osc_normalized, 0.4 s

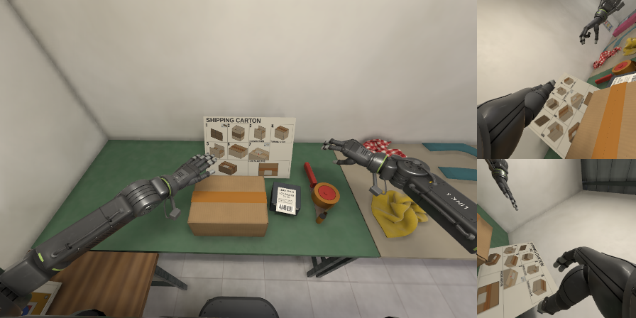R 558 -308 1080, 58 40 -72, 37 65 66, 59, tips 13 4 106, 20 75 106, 5 76 106, -8 34 56, -18 33 50. L 474 130 1034, 39 -27 -88, -69 55 -47, 25, tips 47 -87 62, 22 -121 81, 4 -129 85, -15 -122 81, -34 -103 72. Base. Camera 129 1 1538, 66 1 -75, 2 -100 0

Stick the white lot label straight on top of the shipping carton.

[-0.251, 0.109, -0.286, -0.573, -0.419, 0.103, 0.21, -0.001, 0.074, -0.001, 0.000, -0.097, 0.000, 0.000, -0.089, -0.002, 0.000, 0.000, 0.000, 0.000, 0.000, 0.000, -0.280, 0.378, -0.256, 0.224, 0.435, -0.365, 0.38, 0.000, 0.000, 0.000, 0.000, -0.009, -0.015, 0.000, 0.000, 0.000, 0.000, 0.000, 0.000, 0.000, 0.000, 0.000, 0.000, 0.000, 0.000]
